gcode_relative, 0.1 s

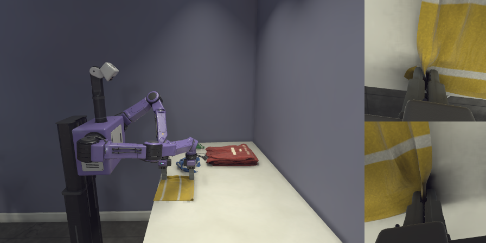R 540 82 814, 0 0 -100, 6 100 0, 6. L 371 92 815, 0 0 -100, -6 -100 0, 8. Base. Camera 528 -1280 1456, -2 98 -21, 100 2 -3

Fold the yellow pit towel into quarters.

T1 G91 G1 X0.0 Y-0.8 Z0.0 A0.0 B0.0 C0.0 S7.7
T2 G91 G1 X0.2 Y-0.8 Z0.0 A0.0 B0.0 C0.0 S8.3
